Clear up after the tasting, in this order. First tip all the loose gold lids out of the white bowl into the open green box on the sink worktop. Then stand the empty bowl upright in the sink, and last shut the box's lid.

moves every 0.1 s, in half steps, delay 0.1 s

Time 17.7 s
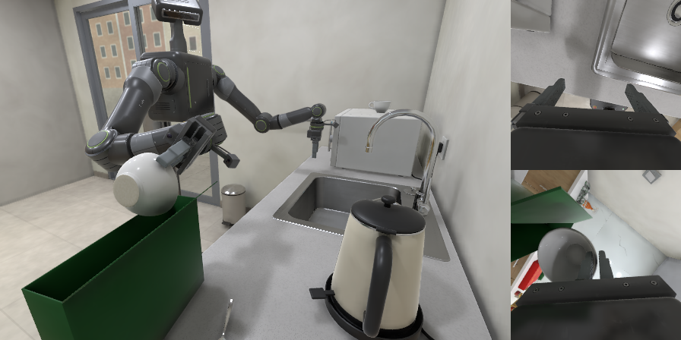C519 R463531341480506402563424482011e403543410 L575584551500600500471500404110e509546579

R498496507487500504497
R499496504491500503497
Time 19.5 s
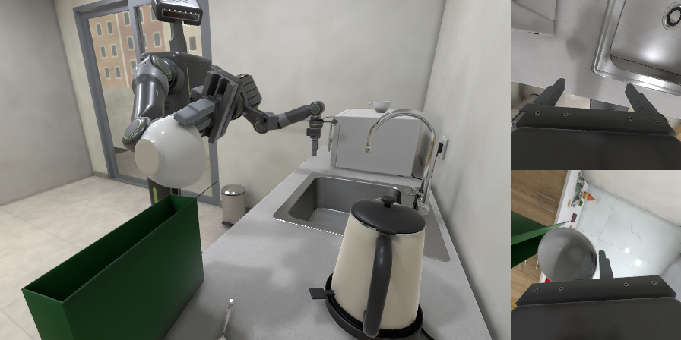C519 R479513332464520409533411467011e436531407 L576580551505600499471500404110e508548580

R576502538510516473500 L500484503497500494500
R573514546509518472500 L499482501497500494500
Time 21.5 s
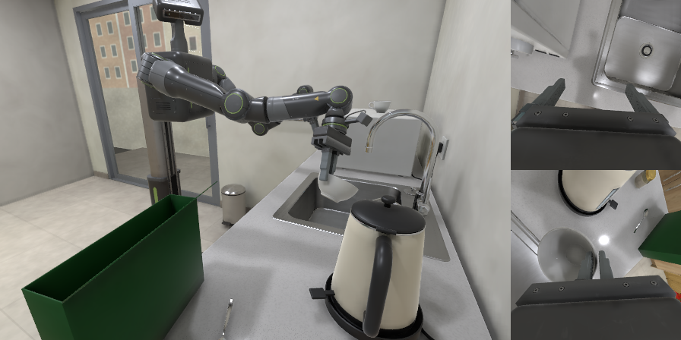C519 R548563400483590460420464452011e487515446 L578558550535593489471500404110e506550584

R539558577510516473500 L500480500499500493500
R537560575510514473500 L499482501499500493500
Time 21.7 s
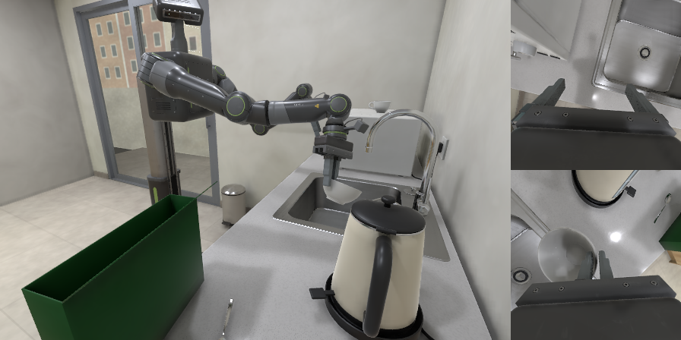C519 R552568407489592463415472455011e487517447 L578557550536592489471500404110e507550584

R536560577510514473500 L497484500497500494500
R532558575510516473500 L499486501497500494500
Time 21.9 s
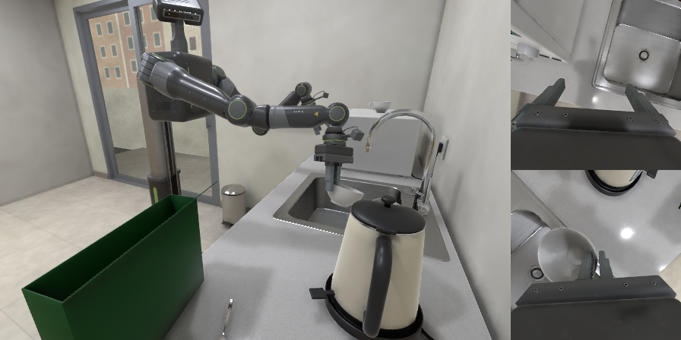C519 R558577417498595468409485460011e487521453 L578554550539591488471500404110e506550585

R529560575510516473500 L499486501497500494500
R526560575510514473500 L497486500499500496500
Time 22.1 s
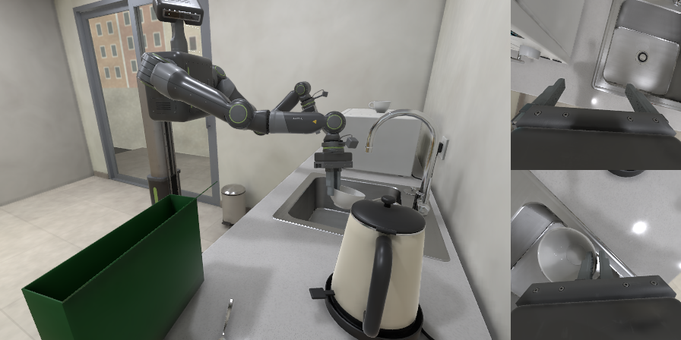C519 R562585425505596472406495466011e487525456 L578553550541590487471500404110e506550585

R523556572510512476500 L499488499499500496500
R518550564507510479500 L499490499
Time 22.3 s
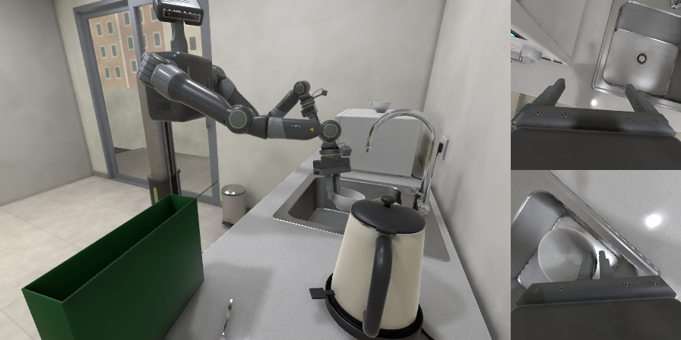C519 R566591433513596476404505471011e486528460 L579552550543590487471500404110e506550585

R509538550506508483500 L497494500
R502524534506506489500 L497494500500500497500
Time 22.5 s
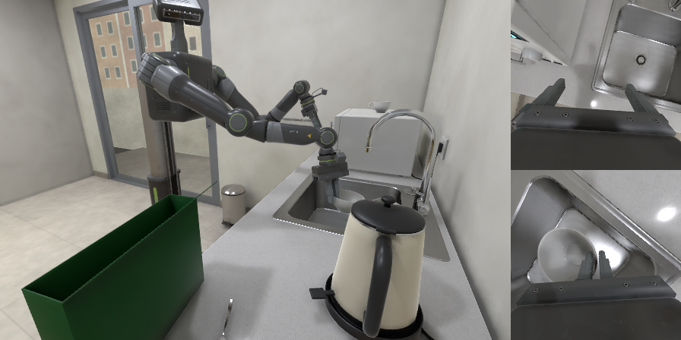C519 R567597439518596477404512474011e485531463 L579551550543589487471500404110e507550585

R498510518503504494500
L497498500500500500500
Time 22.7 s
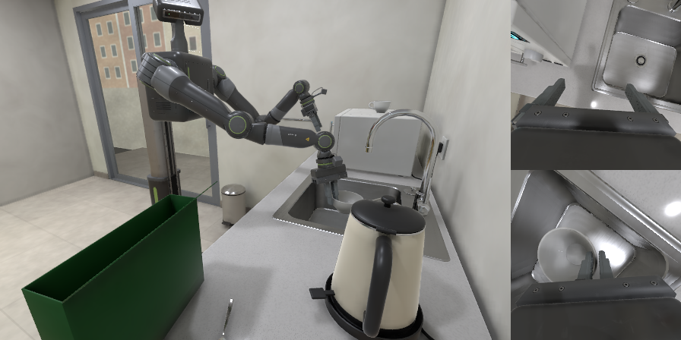C519 R568599442519596478404514476011e485532464 L579551550544589487471500404110e506550585

R493494501
hold
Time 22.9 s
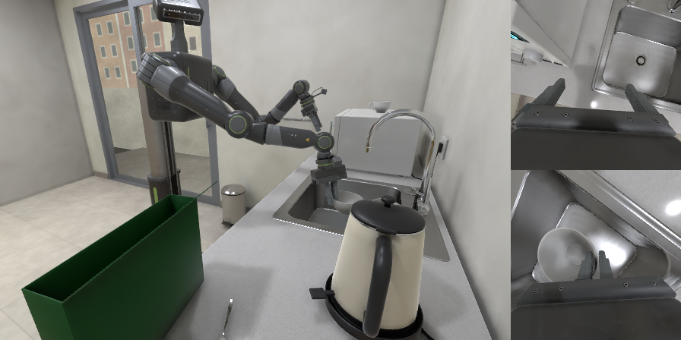C519 R568599442519596478404514476011e485532464 L579551550544589487471500404110e506550585

R493496501500500497500
hold
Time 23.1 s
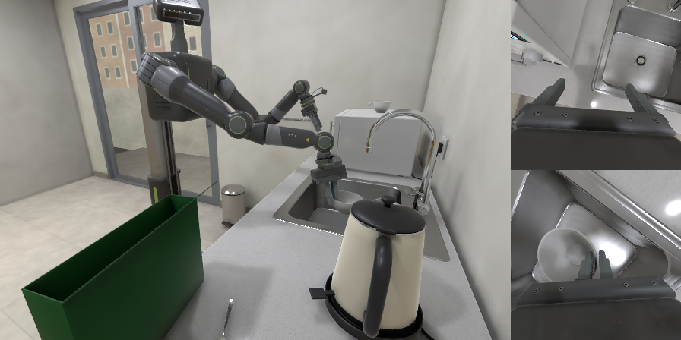C519 R568599442520596478404515476011e485532464 L579551550543589487471500404110e507550585

hold
R493494501
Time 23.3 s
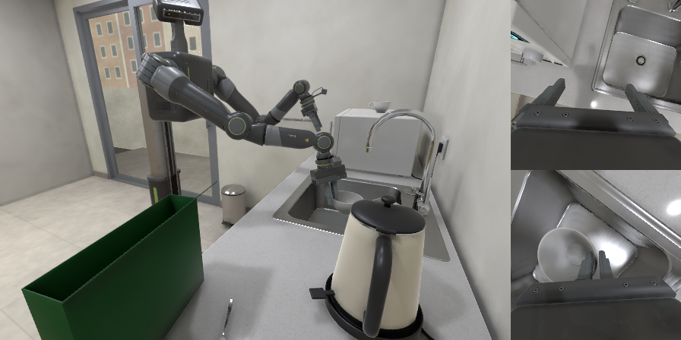C519 R568598442520595478404515476011e484533464 L579551550543589487471500404110e507550585

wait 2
R489494500 L494496500
R487494498 L493496501
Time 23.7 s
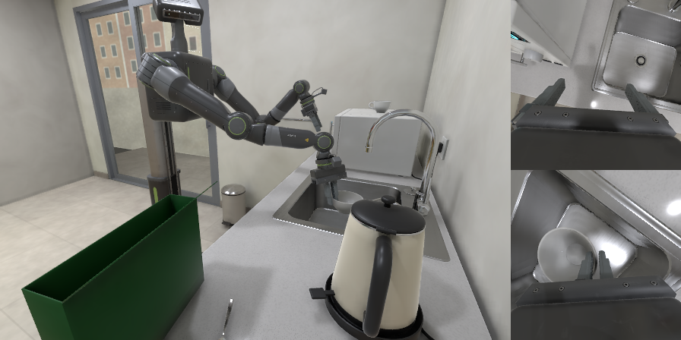C519 R568598442520595478404515476011e484534464 L579551550543589487471500404110e507550585

hold
hold
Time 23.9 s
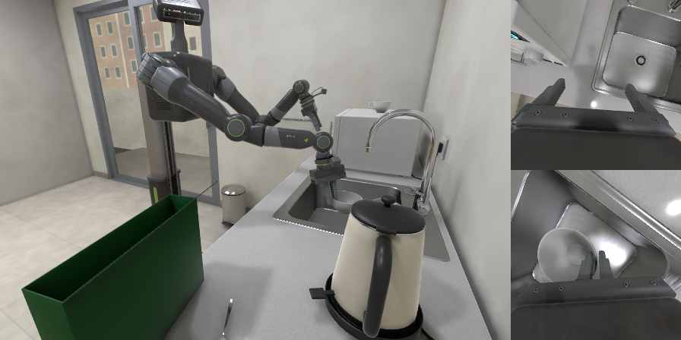C519 R567598441520595478404515476011e483534464 L578551550543589487471500404110e506550585

hold
hold
R496502501e510490499 L497504500e503504497
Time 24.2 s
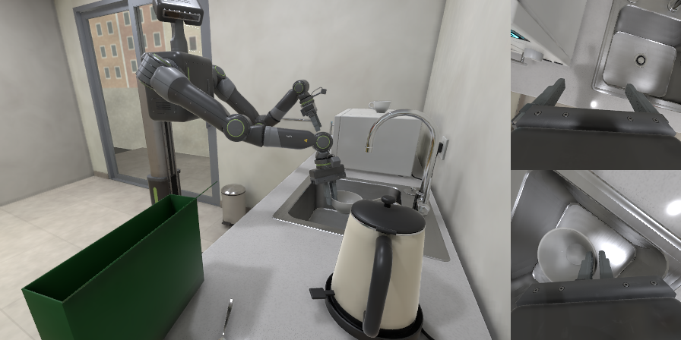C519 R567598441520595478404515476011e483534464 L578551550543589487471500404110e506550585

R494512500e510502499 L497516500e503514497
R493524501e507518499 L497528500e503526497
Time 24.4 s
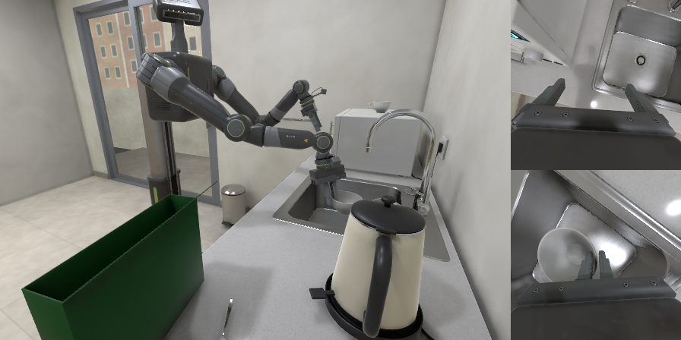C519 R567600441520595478404515476011e484536464 L578552550544589487471500404110e506552585

R493534501e508524500 L497536500e503534497
R496544501e511520500 L497544500e500540497
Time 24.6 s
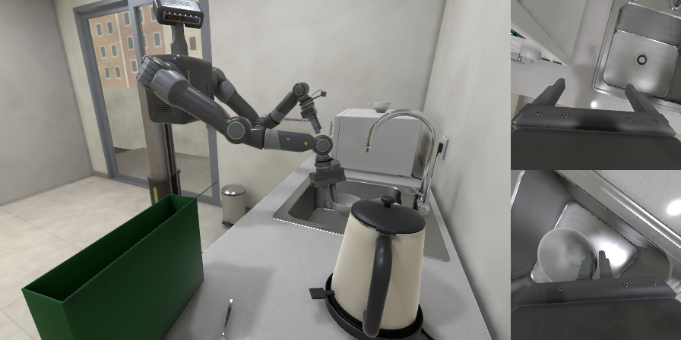C519 R567602441520595478404515476011e484538464 L578555550544589487471500404110e506554585

R496544501e511520500 L497546500e499542499
R494538503e508526500 L497542500e500540497
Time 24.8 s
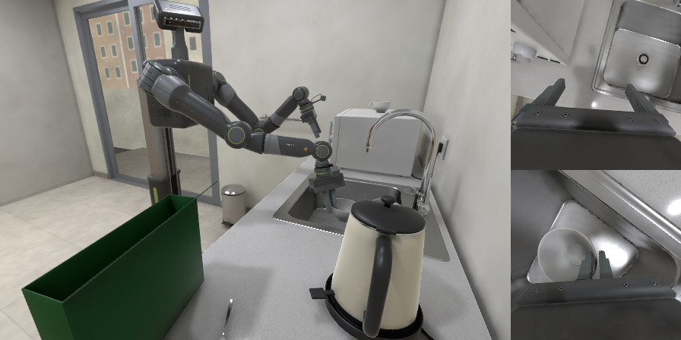C519 R567609441520595478404515476011e484543464 L578562550543589487471500404110e506561585

R493534501e507528499 L497536500e503536497
R493530501e507528499 L496534501e504534499
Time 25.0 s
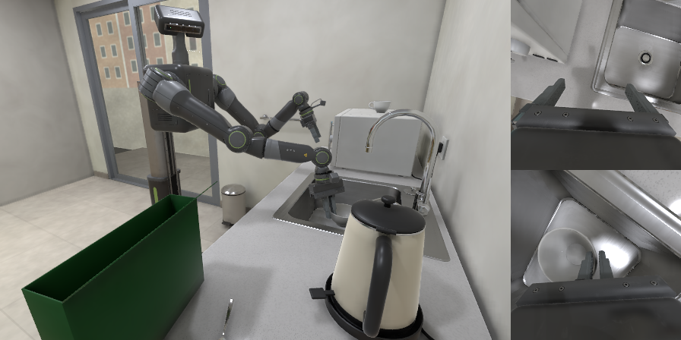C519 R568613441520595478404515476011e484545464 L579565550543589487471500404110e506564585

R493532501e507526499 L496534501e504536499
R493532501e507528499 L497534500e504534499
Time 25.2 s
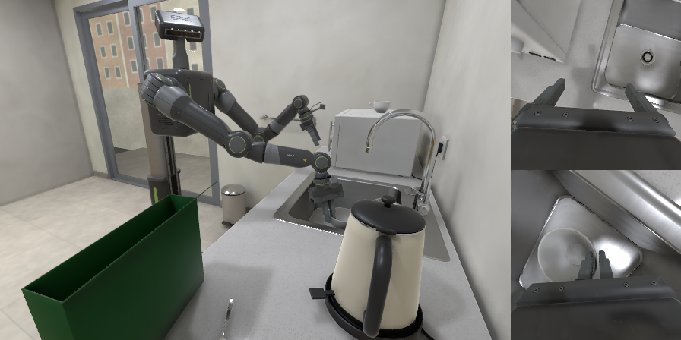C519 R567618441520595478404515476011e484552464 L578570550544589487471500404110e506570585

R493534501e507526499 L497536500e503536497
R494532500e507526499 L497536500e503534497
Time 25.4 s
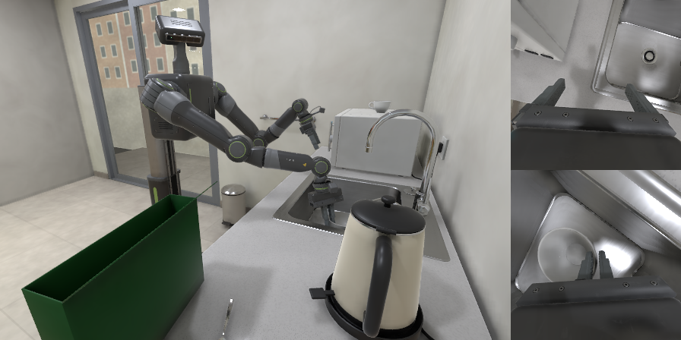C519 R567621441520595478404515476011e484554464 L578574550543589487471500404110e506572585

R494532500e507526499 L497536500e503536497
R493534501e507526499 L497536500e503536497
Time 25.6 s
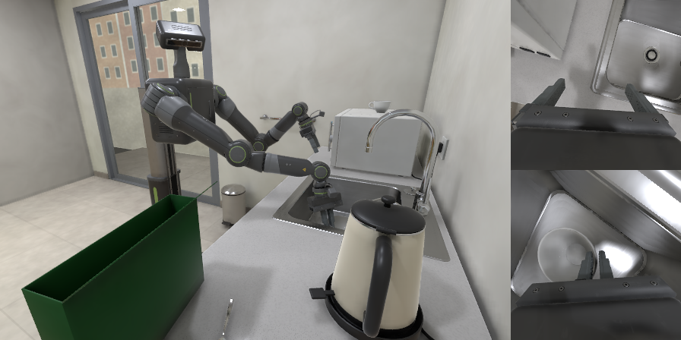C519 R567626441520595478404515476011e484560464 L578579550543589487471500404110e506578585

R493532501e507526499 L497534500e503534497
R493530501e507526499 L497532500e504534499
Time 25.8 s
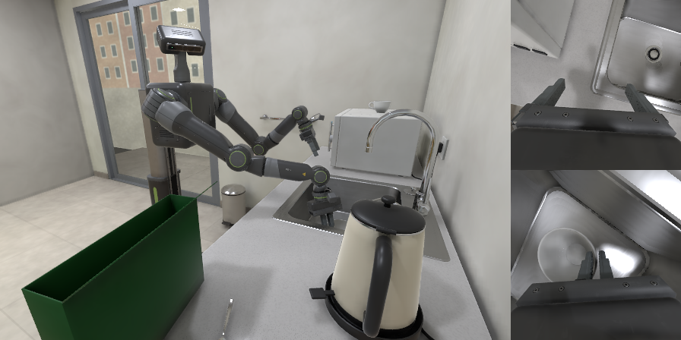C519 R567631441520595478404515476011e484564464 L578583550544589487471500404110e506583585

R493530501e507526499 L497534500e504534499
R494532500e507524499 L497534500e503534497
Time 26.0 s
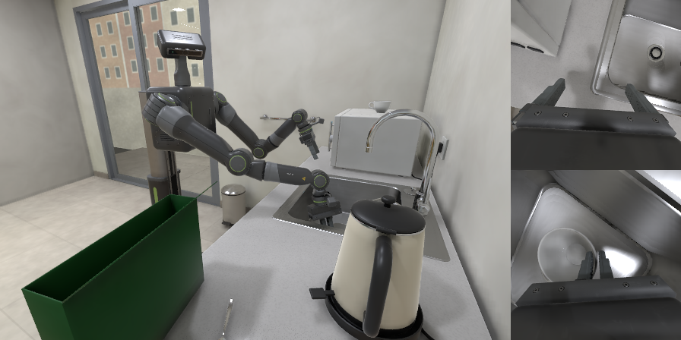C519 R567634441520596478404515476011e484567464 L578586550543589487471500404110e506585585

R496530501e507526499 L497534500e504534499
R496528501e506530500 L497532500e506534497
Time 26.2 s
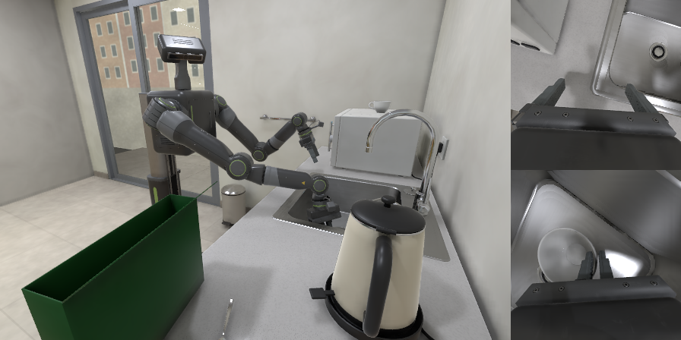C519 R567639441520595478404515476011e484573464 L578591550543589487471500404110e506591585

R493524501e504534499 L497526500e509532497
R493516501e503526497 L497516500e509522497
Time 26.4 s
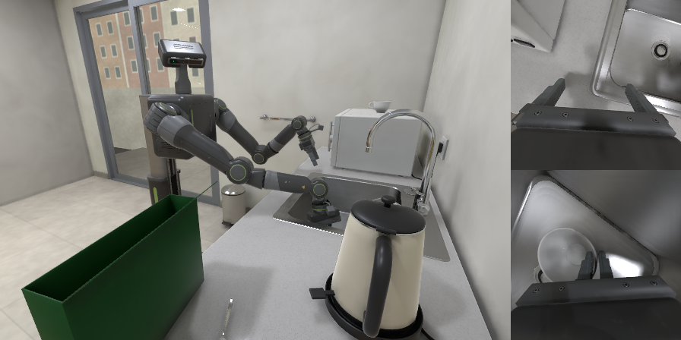C519 R567642441520596478404515476011e484578464 L578595550543589487471500404110e506595585

Re507506499
hold
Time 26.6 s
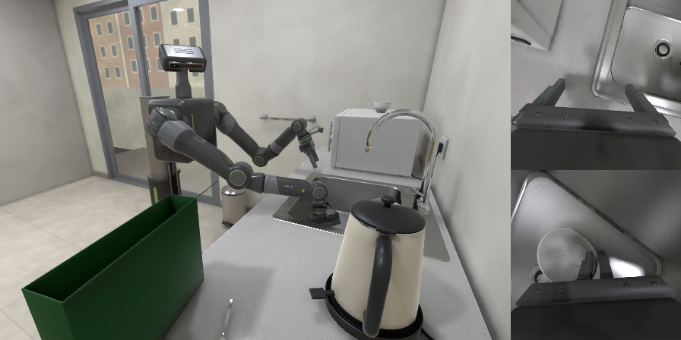C519 R567643441521595478404515476011e483580464 L578597550543589487471500404110e507596585

R493500501500500500497
R494500500500500500497
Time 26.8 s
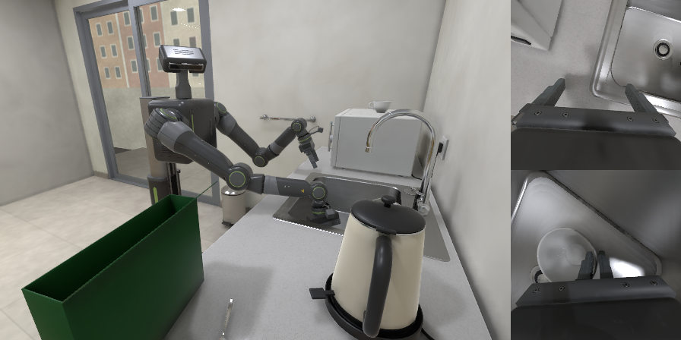C519 R567643441521595478404515476010e484580464 L578596550544589487471500404110e507596585

R494500500500500500497
R494500500500500500497
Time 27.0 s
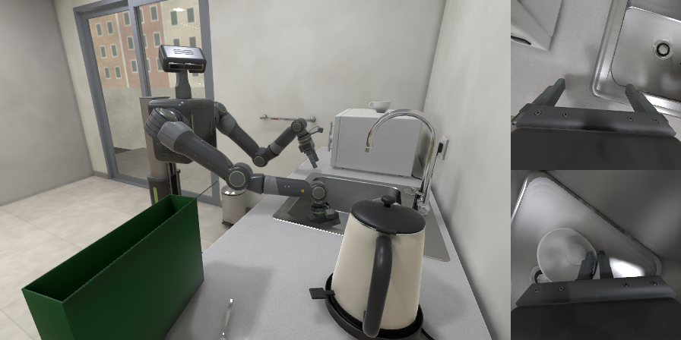C519 R567643441521595478404515476010e484580464 L578596550544589487471500404110e507596585

R494500500500500500497
hold
R493500501500500500497
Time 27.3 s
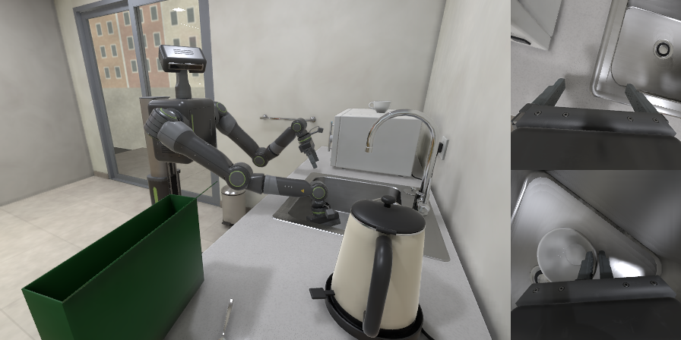C519 R567643441521595478404515476010e484580464 L578597550544589487471500404110e507596585

R493500501500500500497
hold
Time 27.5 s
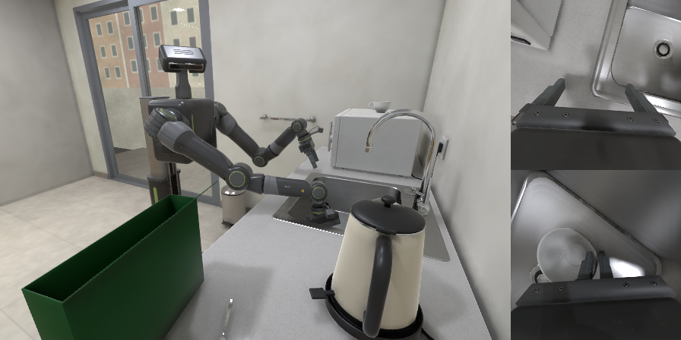C519 R567643441521595478404515476010e483580464 L578597550543589487471500404110e507596585

R496502501501500501523
hold
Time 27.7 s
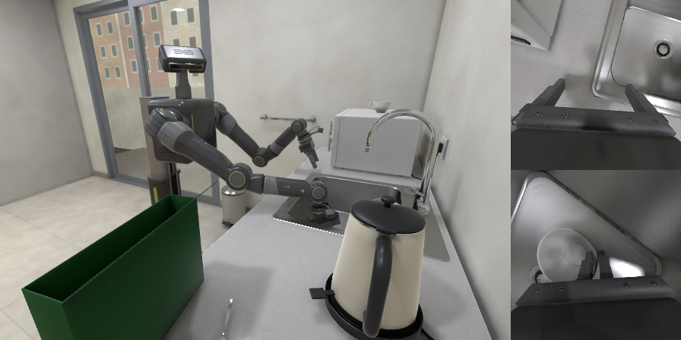C519 R567643441520595478404515476010e484579464 L578597550544589487471500404110e507596585

hold
hold
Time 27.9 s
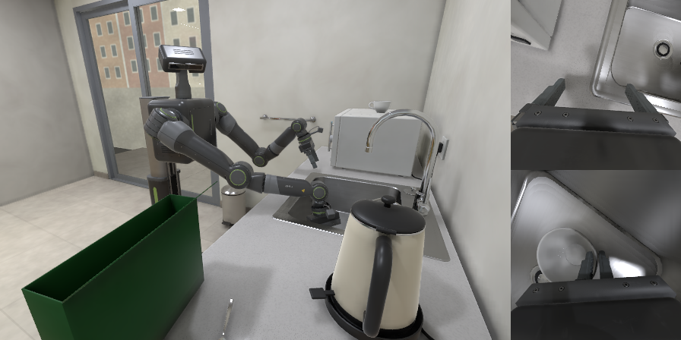C519 R568644441520596479404515476013e484579464 L578597550544589487471500404110e507596585

R492500500
hold
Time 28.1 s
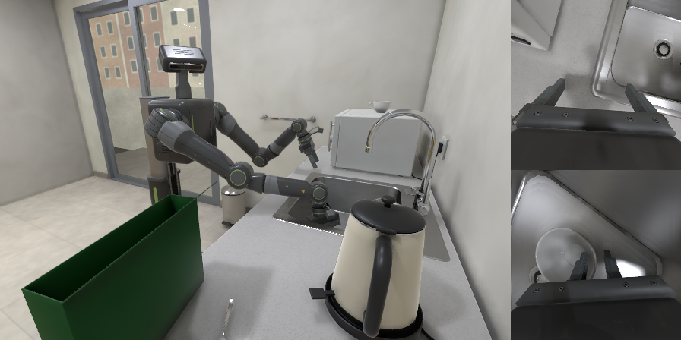C519 R567644441520596479404515477033e484579464 L578597550543589487471500404110e507596585

hold
hold
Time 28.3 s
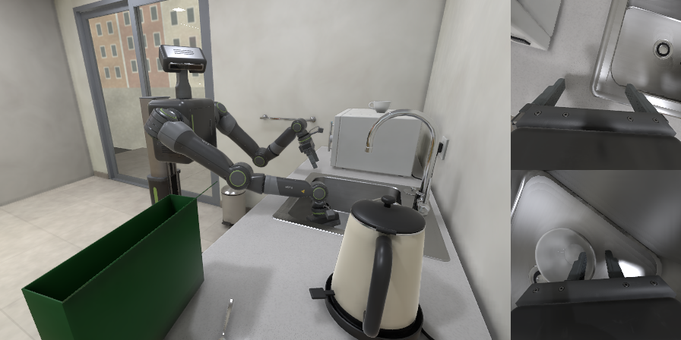C519 R567644441520596479404515477033e484579464 L578597550543589487471500404110e507596585

R496492501
R496482501
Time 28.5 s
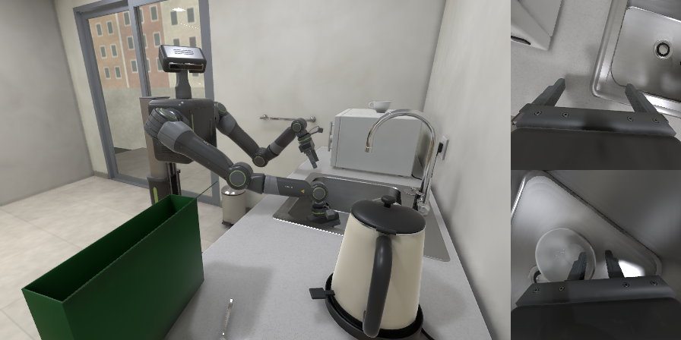C519 R567644441520596479404515477033e484579464 L578597550544589487471500404110e507596585

R494464503497500500500
R494444506493502498500
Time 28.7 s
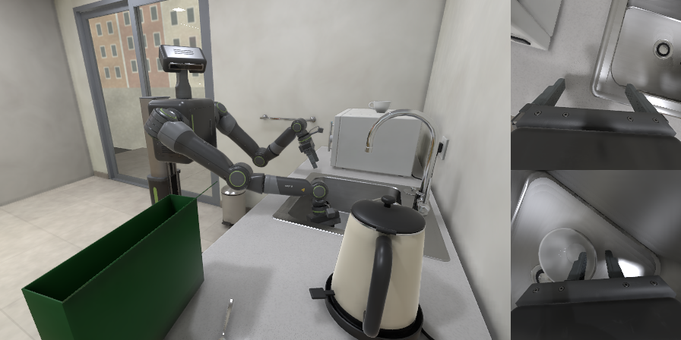C519 R567640441520595478404515476033e483580464 L578597550543589487471500404110e507596585

R496424513487504498500
R494410517482506501500
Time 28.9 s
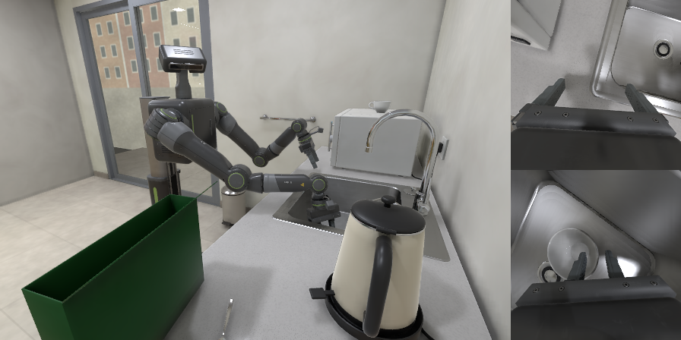C519 R567632443520594473404514477033e482582465 L578597550543589487471500404110e507596585

R488400517476506501540
R479396510472508502540
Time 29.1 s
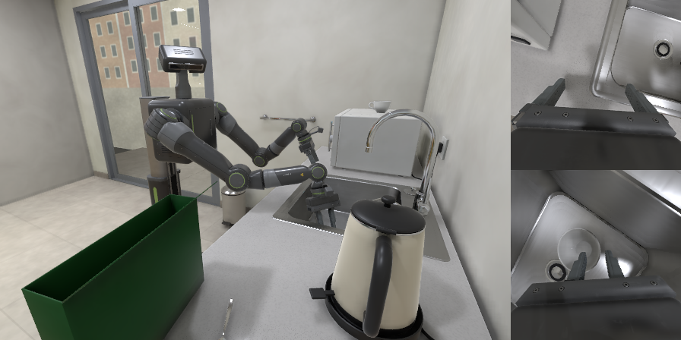C519 R566621444520591465403512478033e483582469 L578597550543589487471500404110e507596585

R463400500470510501540
R451406487469510500540 L497498500
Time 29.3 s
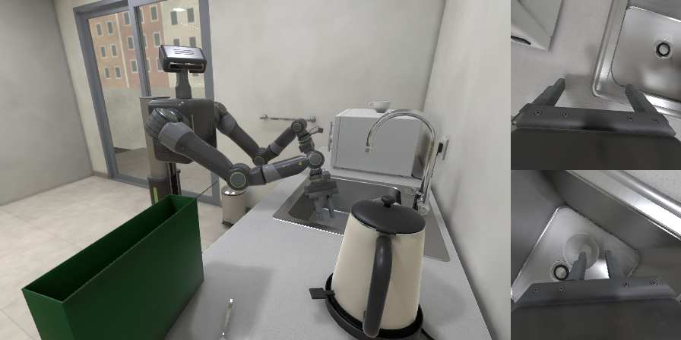C519 R564612445518588457403510480033e483583470 L578597550543589487471500404110e507596585

R437416472469510502540
R428424461469510502540
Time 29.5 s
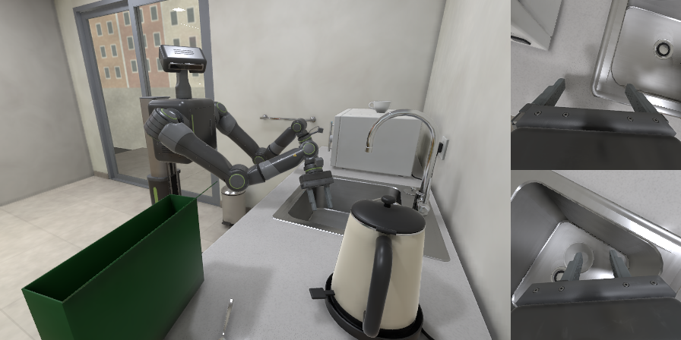C519 R556600442516581444402508483063e481586474 L578597550543589487471500404110e507596585

R421434451469510502540
R416442445469510502537
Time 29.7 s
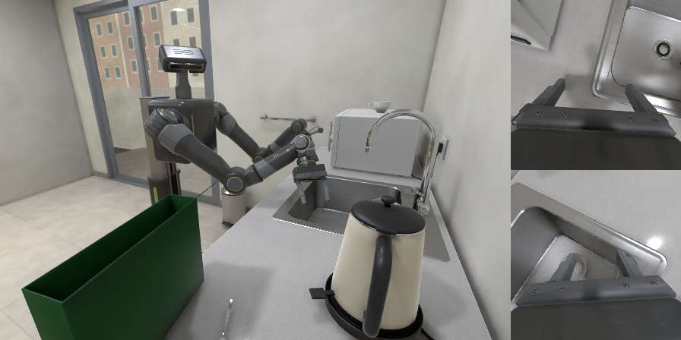C519 R548593437513574434401506486073e478590475 L578597550543589487471500404110e507596585

R413448442467510501500
R412454438467510501500
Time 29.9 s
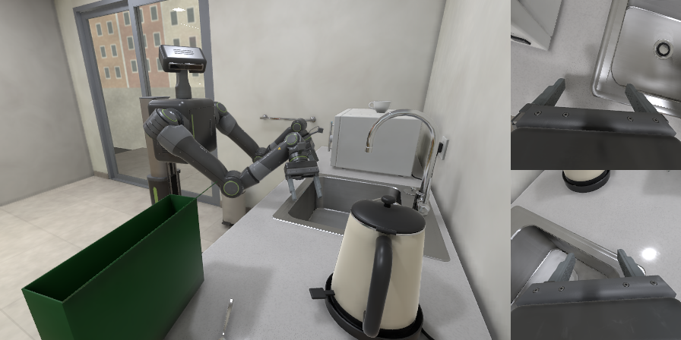C519 R539587431511566425401505489091e474595475 L578597550543589487471500404110e507596585

R412458435469510502500
R410460434469510502500
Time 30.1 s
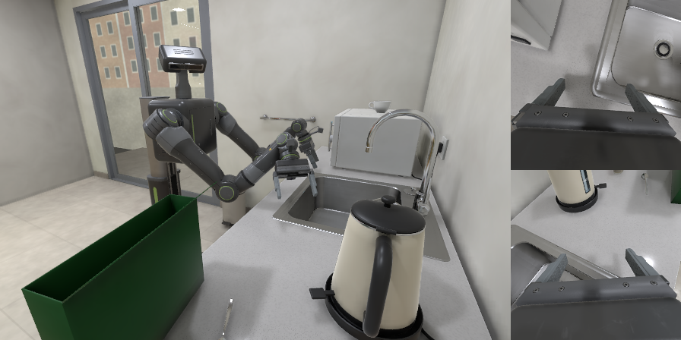C519 R531583425509559420400504492110e472597474 L578597550543589487471500404110e507596585

R412462432466510502500
R412464432466510502500
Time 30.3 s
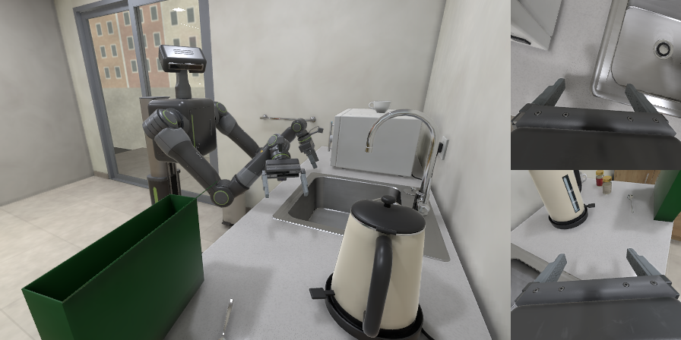C519 R519578416505546412400502496110e464603470 L578597550543589487471500404110e507596585

R412466432469510502500
R413468434470510501500
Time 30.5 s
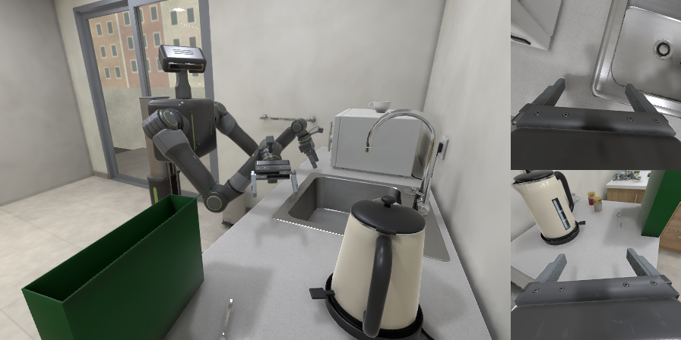C519 R510574409501536407400501499110e458607466 L578597550543589487471500404110e507596585

R413468434470510501500
R413468434467510501500
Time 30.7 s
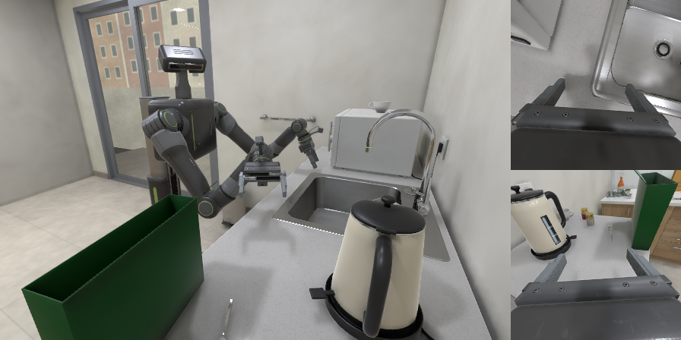C519 R503572403499528404400501502110e455608463 L578597550543589487471500404110e507596585

R413468434467510501500
R413466434470510501500
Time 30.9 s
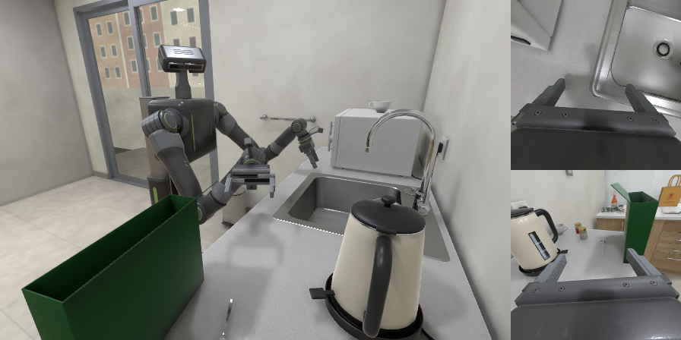C519 R493569395495515401400502505110e447611455 L578597550543589487471500404110e507596585

R416464434470510501500
R417464435470510501500
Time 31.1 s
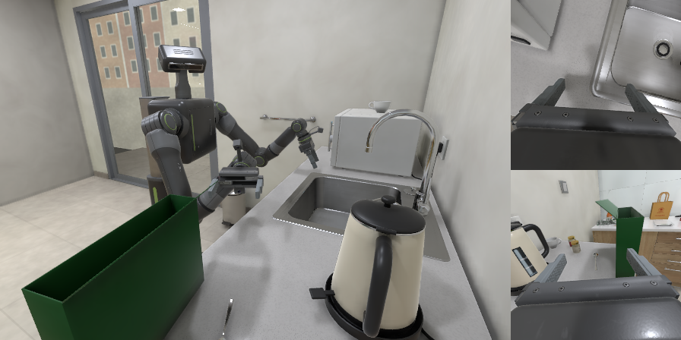C519 R484565388491504400400502509110e437611446 L578597550543589487471500404110e507596585

R424464440472508500500
R436464448475508500500
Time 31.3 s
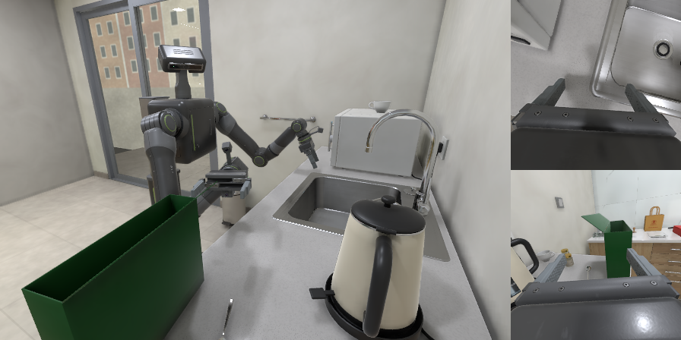C519 R474560378488490401401504512110e421607431 L578597550544589487471500404110e507596585

R448470461480506500500
R465478475487504501500
